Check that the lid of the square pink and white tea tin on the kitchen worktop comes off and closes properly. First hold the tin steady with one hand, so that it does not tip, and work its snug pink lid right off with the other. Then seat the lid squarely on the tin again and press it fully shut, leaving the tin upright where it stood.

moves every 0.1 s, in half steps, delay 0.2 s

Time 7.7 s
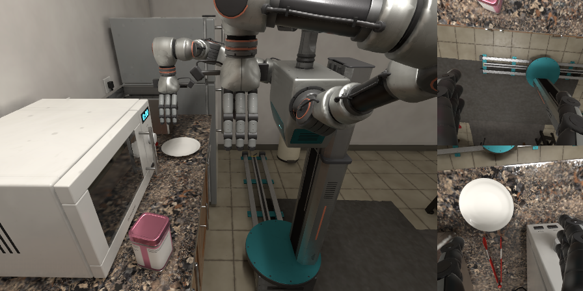C530 R456584465500600500499500400126t500425645i523574647m500574647r477574647e489538543 L513554366500600500501500600126t500576645i523426647m500426647r477426647e590513338

hold
B500501505
B500504519
B500508537
B500511551
B501513559
B502513560
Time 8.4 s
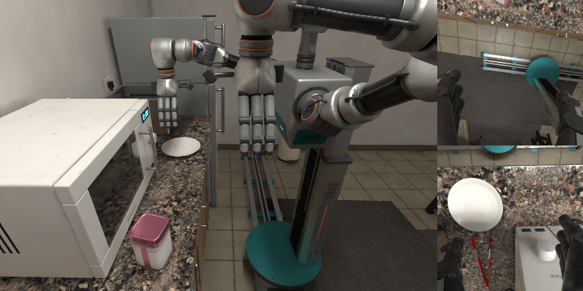C530 R458585449500600500509500400126t500425645i523574647m500574647r477574647e483538529 L525554356500600500491500600126t500576645i523426647m500426647r477426647e604513335

B502512555
B501509543
B501506527
hold
hold
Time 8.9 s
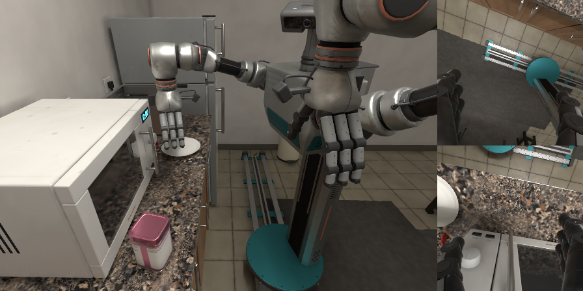C530 R466584417500600501527500404126t500425645i523574647m500574647r477574647e475538502 L548554338499600500473499596126t500576645i523426647m500426647r477426647e630513333

hold
hold
hold
hold
hold
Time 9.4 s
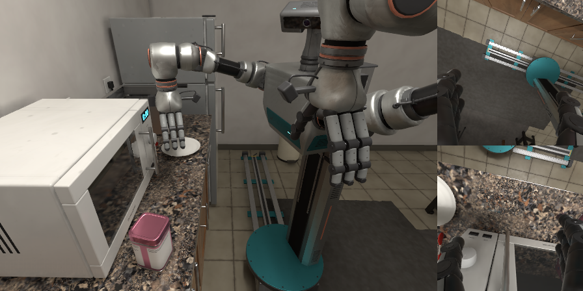C530 R465584418500600500527500404126t500425645i523574647m500574647r477574647e475538502 L548554339500600500473500596126t500576645i523426647m500426647r477426647e629513333

hold
hold
hold
R501500494496506501500t500504500i500496500m500496500r500496500 L492502499500496500500t500496500i500504500m500504500r500504500
R501502489491516502500t500509500i500491500m500491500r500491500 L477506500500492500500t500495500i500505500m500505500r500505500
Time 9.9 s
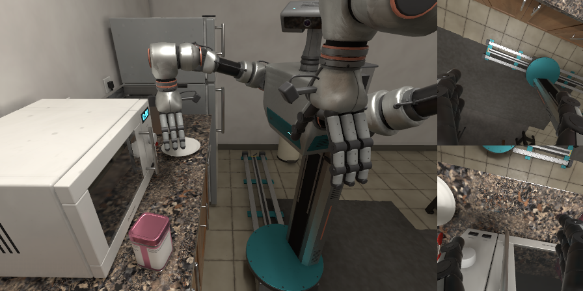C530 R465585418500600500527500404126t500425645i523574647m500574647r477574647e475538502 L548554339500600500473500596126t500576645i523426647m500426647r477426647e629513333

R501504479484528502500t500511500i500488500m500488500r500488500 L457510503500488500500t500495500i500505500m500505500r500505500
R500504467474540503500t500505501i500501500m500501500r500501500 L438514505500482500500t500495502i500502501m500502501r500502501
R501506456466552502500t500509502i500497501m500497501r500497501 L422520505500476500500t500499500i500501500m500501500r500501500
R501510446463558498500t500500499i500497499m500497499r500497499 L414522504500474500500t500497501i500502500m500502500r500502500
R501512440459558494500t500501498i500497499m500497499r500497499e491518512 L410524502500474503500t500493502i500505501m500505501r500505501e417474504
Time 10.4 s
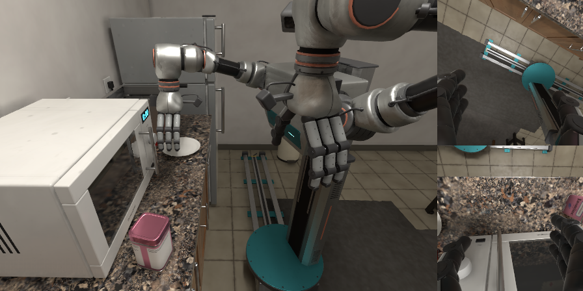C530 R466585410495598482496482402115t500434646i523567647m500567647r477567647e474540505 L535557340501600500459500591121t500570646i523431647m500431647r477431647e617505334

R502514438457558491500t500500498i500498499m500498499r500498499 L410524502500474503500t500501499i500499499m500499499r500499499e415492495
R503518436455556487500t500503500i500499500m500499500r500499500 L411526504500474503500e413506487
R504522434455554485500t500512502i500493501m500493501r500493501 L410526505500472503500e412514485
R502524435454552480500t500500501i500499500m500499500r500499500 L410528505500472503500i500499500m500499500r500499500e413514490
R503530436451548477500t500505501i500496501m500496501r500496501 L411530504500474503500e415520493
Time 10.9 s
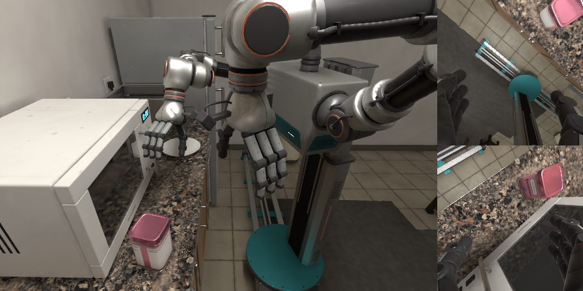C530 R466589394486588454449454428107t500437645i523562647m500562647r477562647e472546506 L512563341501600500440500580119t500569646i523432647m500432647r477432647e597502334

R503534439451546473500t500496499i500502500m500502500r500502500 L413532502500474503500e415526495
R503540442448544470500 L414534504498472501500e415534493
R501546446448542467500 L414536504498472501500e418536496
R500552452449538464500t500498499 L416540503500472503500e420538502
R501558456446534461500 L418544503500470503500e424544504
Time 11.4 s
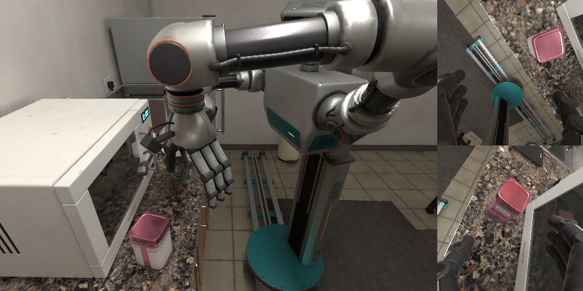C530 R466597376479565427414452482103t500439646i523560647m500560647r477560647e470566504 L488572342501600500421501562121t500570645i523432647m500432647r477432647e573508332

R502562463446530461500 L422546505500468503500e427542507
R500562474452524464500 L433548502500468503500e437532514
R500558484457520468500 L446544502500472503500
R499546493469514476500 L466532502498480501500
R500530497480508488500 L483520501498486501500
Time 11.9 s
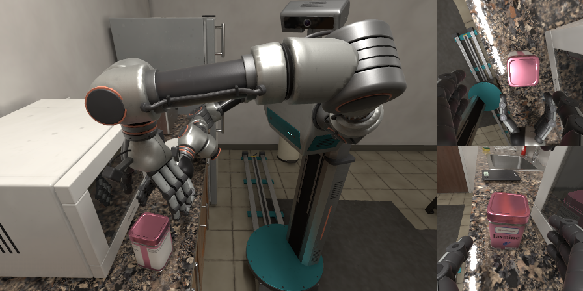C530 R466614366474534410403492525105t500438645i523560647m500560647r477560647e485614501 L466586343500600500406500535121t500570645i523432647m500432647r477432647e549520336

R502514499491504495500 L493510501
R500506500496502498500
R501500502501500502500 L503498500500500500500
hold
R506502501502500499500
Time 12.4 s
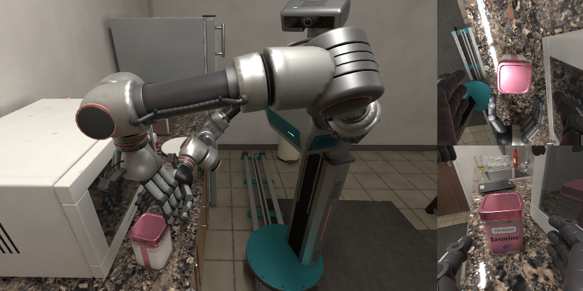C530 R464616365472527408404499529105t500438645i523560647m500560647r477560647e490621501 L464589343500600500404500529121t500570645i523432647m500432647r477432647e546520337

hold
hold
R497502500500500500500
Re492490503
R500502500e487484506
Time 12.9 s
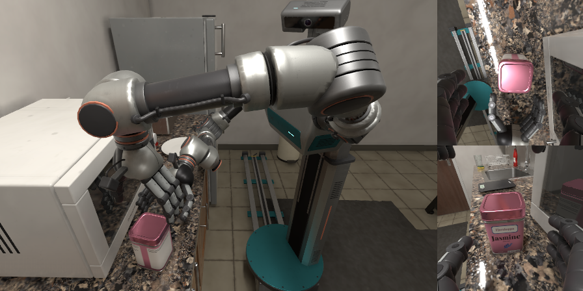C530 R465615366472528408404498529105t500438645i523560647m500560647r477560647e490621501 L464588343500600500404500529121t500570645i523432647m500432647r477432647e546521337

Re488486504
hold
hold
hold
hold
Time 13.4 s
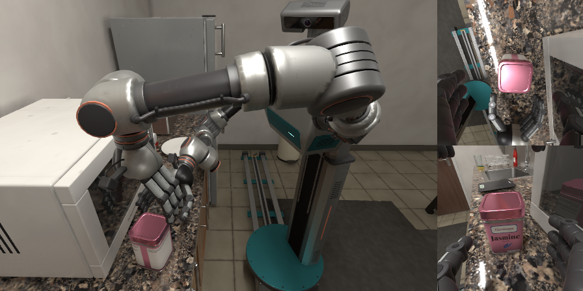C530 R465616366472528408404498529105t500438645i523560647m500560647r477560647e488619501 L464588343500600500404500529121t500570645i523432647m500432647r477432647e546520337

Re494492502
Re479472506
Re467454510
R500500500e466448509
Re468446508
Re475456504
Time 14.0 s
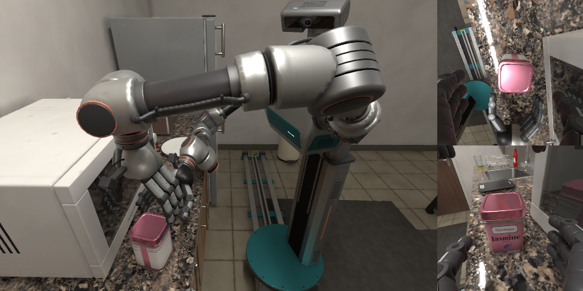C530 R465616366472528408404498529105t500438645i523560647m500560647r477560647e482610503 L464588343500600500404500529121t500570645i523432647m500432647r477432647e546520337

hold
hold
R499504498t500501500i500501500m500501500r500501500 Lt500499500
R500520487500498500500t500506500i500497500m500497500r500497500 L498508504t500494500i500505500m500505500r500505500
R500536474499496498500e527538476 L497518505
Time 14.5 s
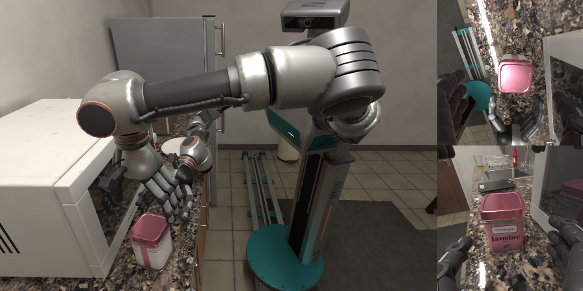C530 R465616365472528408404498529105t500438645i523560647m500560647r477560647e479605503 L464588343500600500404500529121t500570645i523432647m500432647r477432647e546521337

R496542460499496498500e540550463 L496528508500498500500
R490540449499496498500i500497500m500497500r500497500e544542450 L495536509t500498500i500504500m500504500r500504500
R489530447i500496500m500496500r500496500e541526445 L495544507500496500500t500498500i500504500m500504500r500504500
R489518453t500501500e532508450 L497548505i500504500m500504500r500504500
R490508465t500502500i500496500m500496500r500496500e520498461 L498544504501498502500t500497500i500504500m500504500r500504500
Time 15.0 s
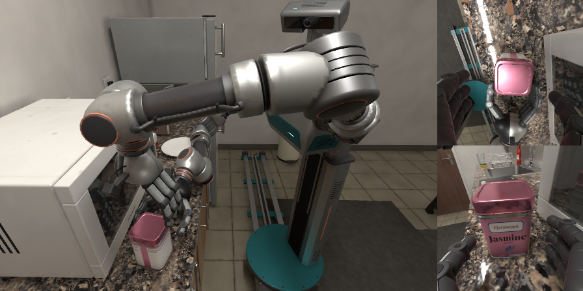C530 R463625355476528407403500525096t500443645i523557647m500557647r477557647e488614492 L463595345500600500404500527109t500564645i523438647m500438647r477438647e544523337

R494502477t500503500i500496500m500496500r500496500e512496473 L500540503t500497500i500504500m500504500r500504500
R497500490t500503500e506498488 L500536503t500497500i500504500m500504500r500504500
Rt500503500i500496500m500496500r500496500e502500496 L500532503t500497500i500504500m500504500r500504500
Rt500503500i500496500m500496500r500496500 L501524502t500497500i500504500m500504500r500504500
R500500500t500503500i500496500m500496500 L500516500t500497500i500504500m500504500r500504500
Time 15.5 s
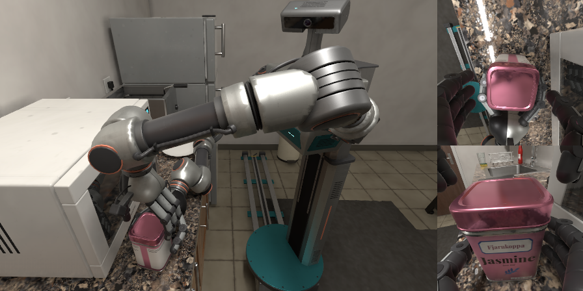C530 R462627348476527407403500525089t500445645i523552647m500552647r477552647e491613486 L462606346500600500403500526100t500561645i523443647m500443647r477443647e542527336

Rt500504500i500496500m500496500r500496500 Lt500496500i500505500m500505500r500505500
Rt500504500i500496500m500496500r500496500 Lt500496500i500505500m500505500r500505500
Rt500504500i500496500m500496500r500496500 Lt500496500i500505500m500505500r500505500
Rt500504500i500496500m500496500r500496500 Lt500496500i500505500m500505500r500505500
Rt500504500i500496500m500496500r500496500 Lt500496500i500505500m500505500r500505500
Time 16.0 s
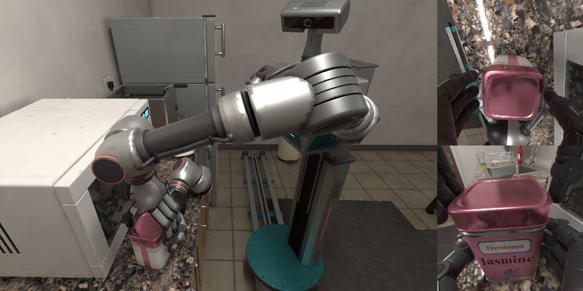C530 R462627348475527407403500526079t500449645i523546647m500546647r477546647e491614486 L462610346500600500403500526088t500556645i523450647m500450647r477450647e542528335

Rt500504500i500495500m500495500r500495500 Lt500496500i500505500m500505500r500505500
Rt500499500i500495500m500495500 Lt500495500i500505500m500505500r500505500
Ri500495500m500495500r500495500 Lt500495500i500505500m500505500r500505500
Ri500501500m500500499r500495500 Lt500500499i500505500m500499500r500505500
Rt500501500i500500499r500500499 Lt500494500i500502500m500502500r500502500
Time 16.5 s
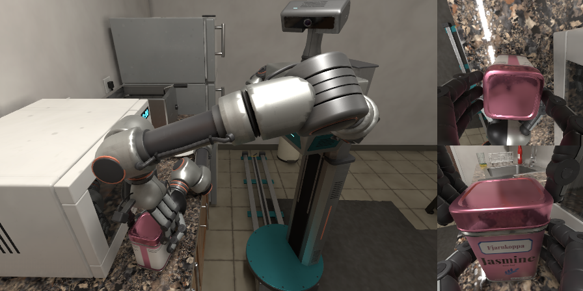C530 R462627348475527407403500526071t500452645i523542647m500541647r477542647e491614486 L462610346500600500403500526080t500552645i523456647m500455647r477456647e542528335

Rt500511499i500496499m500496499r500496499 Lt500485500i500506500m500507500r500506500
Rt500520498i500490499m500491499r500492499 Lt500475498i500511499m500513499r500511499
Rt500526497i500487499m500487499r500487499 Lt500474498i500512499m500513499r500512499
R500502500m500487499 L500496500t500474497i500515499m500515499r500515499
R500504500t500525496i500486498m500486498r500486498 L502492499
R500506500 L500490500i500515498
Rr500486498 L500488500i500514498r500514498
L500490500
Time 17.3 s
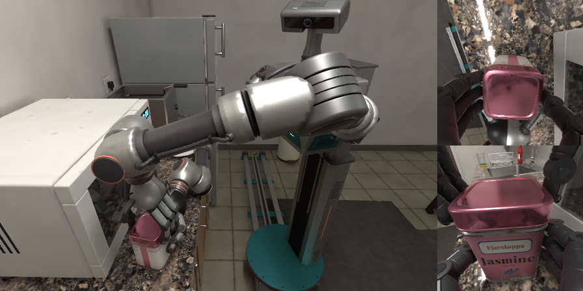C530 R462627348475527407403500526068t500454645i523540646m500540646r477540647e492614486 L462609346500600500403500526076t500550645i523457647m500456647r477458647e542528335

L500494500
L500496500
L500492500
L499476498
R498502501 L499460498
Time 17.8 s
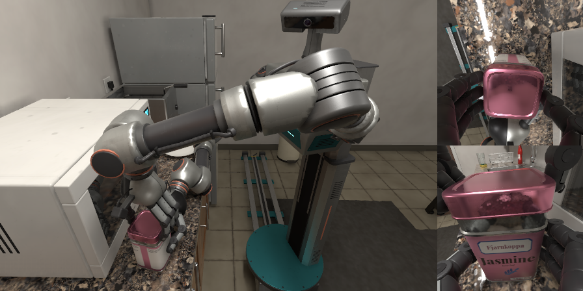C530 R462627348475527407403500526068t500454645i523540646m500540646r477540647e492614486 L463607346500600500403500526076t500550645i523457647m500456647r477458647e543527336

L500448500
R498500501 L498442501
L498452501
L500466500
R500500500 L500484500
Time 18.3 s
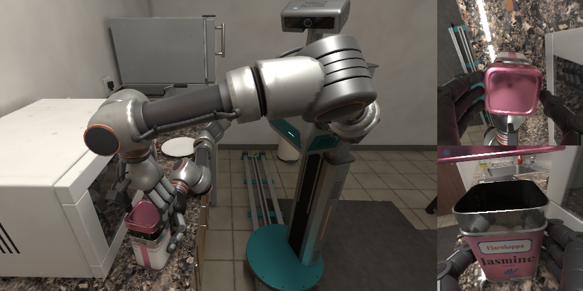C530 R462627348475527407403500526068t500454645i523540646m500540646r477539647e492614486 L462594346500600500403500526076t500550645i523457647m500456647r477458647e544521338

hold
hold
L500516500
L500530500
L500538500
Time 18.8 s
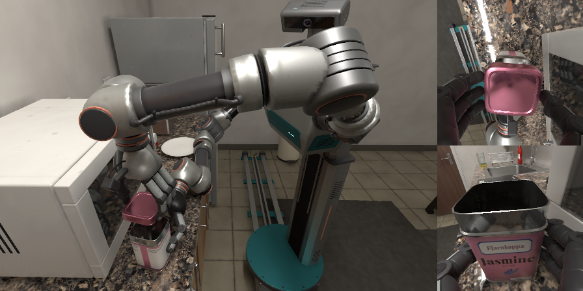C530 R462627348475527407403500526068t500454645i523540646m500540646r477539647e492614486 L462591346500600500403500526076t500550645i523457647m500456647r477458647e545521338

L498542501
L500540500
L500534500
L500526500e495516494
L500522500
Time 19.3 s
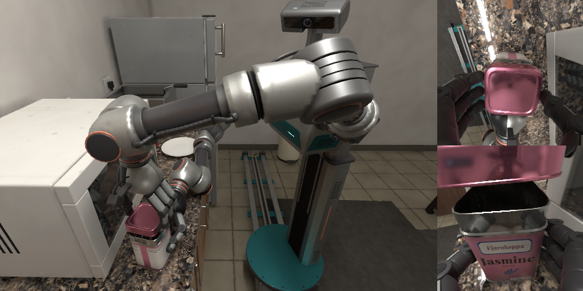C530 R462627348475527407403500526068t500454645i523540646m500540646r477539647e492614486 L462601346500600500403500526076t500550645i523457647m500456647r477458647e543524337

L502520499
L500520500
L500518500
L500518500
L499522498
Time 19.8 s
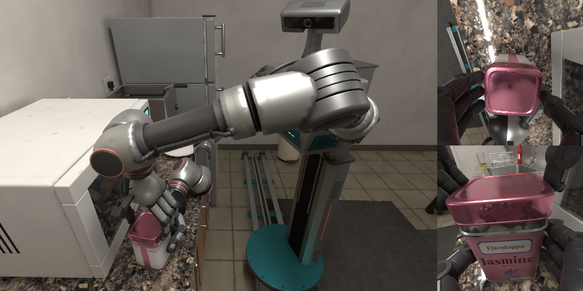C530 R462627348475527407403500526068t500454645i523540646m500540646r477540647e492614486 L462608346500600500403500526076t500550645i523457646m500456647r477458646e542527336

L499528498
hold
hold
L500518497
L500510497
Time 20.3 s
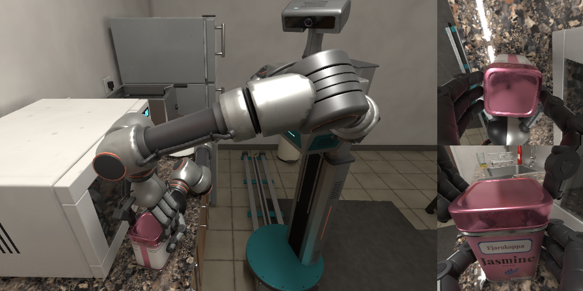C530 R462627348475527407403500526068t500454645i523540646m500540646r477540647e492614485 L462608347499600500403499526076t500549645i523457646m500456647r477458646e542528336

L499504498
L499502498
L499500498
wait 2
Rt500513499i500493499m500493499r500493499 Lt500487500i500507500m500507500r500507500
Rt500501500i500499500m500499500r500500501 Lt500501500i500501500m500501500r500501500
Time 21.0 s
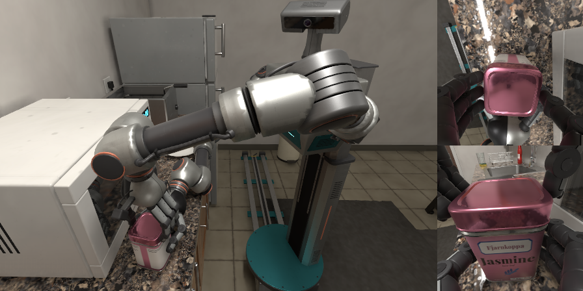C530 R462627348475527407403500526069t500453645i523540646m500540646r477540647e491614486 L462608346500600500403500526077t500550645i523456646m500455647r477457646e542527336

Rt500499500i500501500m500501500r500501500 Li500499500m500499500r500499500
Rt500498500i500502500m500502500r500501500 Lt500501500i500498500m500498500r500498500
Rt500498500i500502500m500502500r500502500 Lt500501500i500498500m500498500r500498500
Rt500498500i500503500m500503500r500503500 Lt500502500i500497500m500497500r500497500
Rt500492500i500510500m500510500r500511500 Lt500509500i500490500m500492500r500489500
Rt500487500i500515500m500515500r500515500 Lt500511500i500486500m500487500r500485500
Rt500483500i500518500m500516500r500518500 Li500486500m500486500r500485500
Rt500492500m500513500 Lt500508500i500490500r500490500
Rt500494500
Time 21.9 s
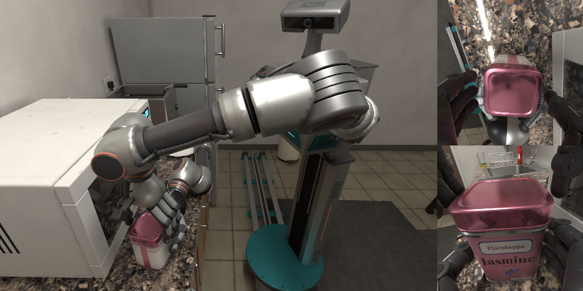C530 R462627348475527407403500526096t500441645i523556647m500555647r477556647e491614486 L462608346500600500403500526100t500561645i523442647m500442647r477442647e542527336

Lt500503500
Lt500501500
hold
hold
hold
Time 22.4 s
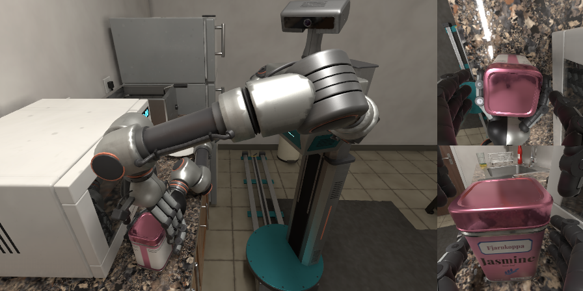C530 R462627348475527407403500526109t500436645i523562647m500562647r477562647e491614486 L462608346500600500403500526109t500565645i523437647m500438647r477437647e542527336

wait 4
R501498504 L500496500
R504494515 L500488500
R507482528 L500474500
R512468544 L501458502
R515454554 L503444500
R517440560 L504436499
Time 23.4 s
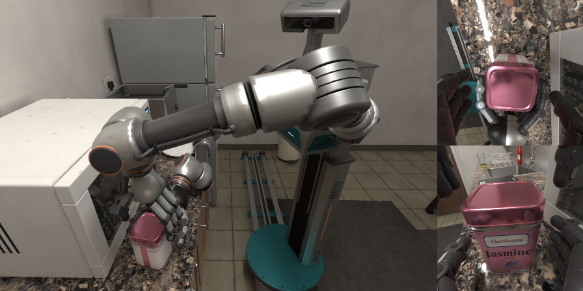C530 R463624353475527407403500526109t500435645i523562647m500562647r477562647e490614489 L462604346500600500403500526109t500565645i523437647m500438647r477437647e542526336

R516432559e457462559 L506438501
R514430553 L506444501
R511440540 L503456500
R508454527 L502470499e501496502
R504470515 L502482499
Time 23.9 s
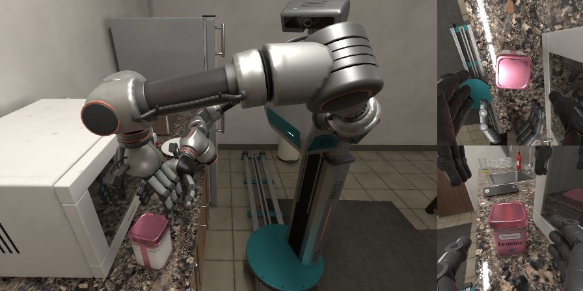C530 R467607369475527407403500526109t500435645i523562647m500562647r477562647e480608505 L464588346500600500403500526109t500565645i523437647m500438647r477437647e546519338

hold
hold
R500500500
L500500500
hold
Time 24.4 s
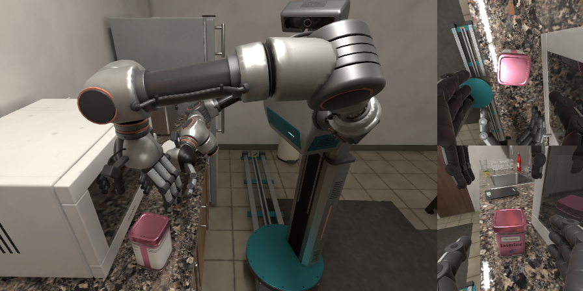C530 R468602371475527407403500526109t500435645i523562647m500562647r477562647e477604508 L464585346500600500403500526109t500565645i523437647m500438647r477437647e547519338

hold
hold
hold
hold
hold
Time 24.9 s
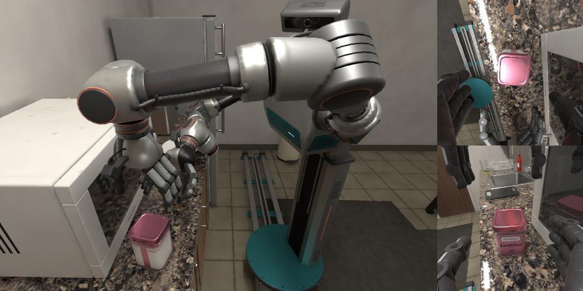C530 R468602371475527407403500526109t500435645i523562647m500562647r477562647e477604508 L464585346500600500403500526109t500565645i523437647m500438647r477437647e547519338

done
